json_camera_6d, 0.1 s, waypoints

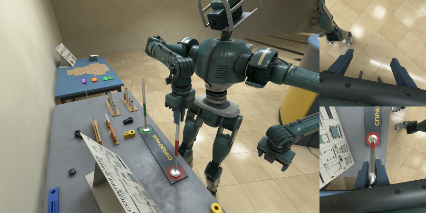R 75 51 632, 0 84 54, 76 -35 54, 15. L 477 231 685, 36 63 69, 58 42 -69, 82. Base. Camera 721, 0 -85 -52
{"right": {"position": [0.075, 0.051, 0.632], "rotation": [-0.650, -0.411, 0.640, 0.760, -0.355, 0.545], "gripper": 0.015}, "left": {"position": [0.477, 0.231, 0.685], "rotation": [0.728, -0.651, 0.216, 0.585, 0.424, -0.692], "gripper": 0.082}, "base": [0.000, 0.000, 0.000]}

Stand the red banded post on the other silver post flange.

{"right": {"position": [0.075, 0.053, 0.633], "rotation": [-0.650, -0.410, 0.640, 0.760, -0.355, 0.545], "gripper": 0.010}, "left": {"position": [0.477, 0.232, 0.685], "rotation": [0.729, -0.651, 0.212, 0.584, 0.429, -0.689], "gripper": 0.082}, "base": [0.000, 0.000, 0.000]}
